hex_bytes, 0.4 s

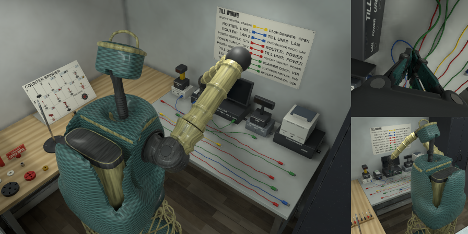R 155 1232 1494, 0 100 0, -59 0 -80, 3. Base. Camera 1314, -2 65 76, 100 3 0

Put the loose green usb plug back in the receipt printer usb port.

A0689B60F80C7FF670FF7800800800
